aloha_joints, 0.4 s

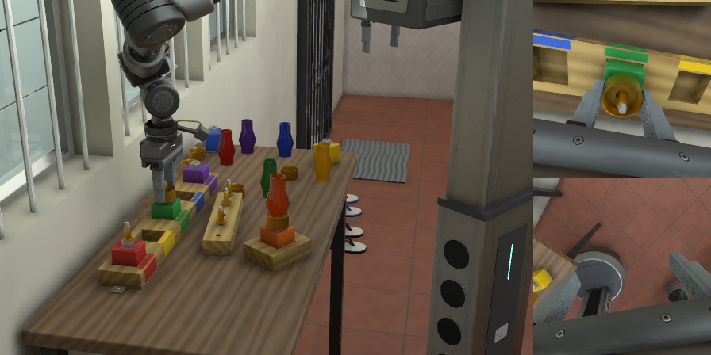R joints 91 46 -111 96 -70 -1 139, 515 -367 1057, 0 0 -100, 0 -100 0, 110. L joints 45 65 -83 95 -56 -20 146, 366 477 887, 0 0 -100, -55 84 0, 44. Torso joints 945. Base. Camera -908 1288 1511, 70 -61 -37, -65 -76 -1
[0.786, 1.136, -1.453, 1.662, -0.980, -0.356, 2.546, 0.40, 1.585, 0.810, -1.930, 1.674, -1.223, -0.025, 2.429, 1.00, 0.945, 0.000, 0.000, 0.000]

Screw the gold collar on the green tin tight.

[0.851, 1.138, -1.551, 1.669, -0.944, -0.340, 1.664, 0.31, 1.587, 0.810, -1.930, 1.675, -1.224, -0.024, 2.429, 1.00, 0.944, 0.000, 0.000, 0.000]
